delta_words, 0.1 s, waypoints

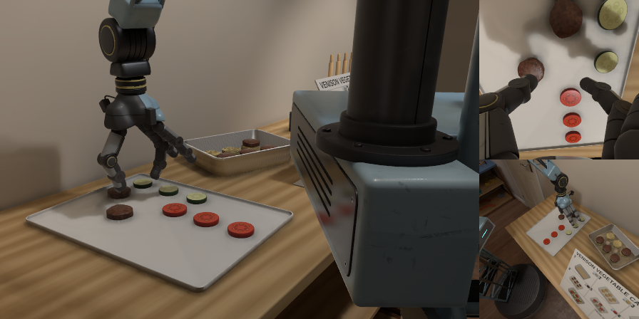R -209 320 880, 2 100 3, 66 -3 75, 65, tips 0 -45 176, 30 125 157, 0 43 178, -30 124 157. Camera 398, 1 31 95, 100 -2 0

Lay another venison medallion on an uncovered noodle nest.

R left 24 down 18 near 35 cw 3 open 1t500500500i500500500m500500500r500499501
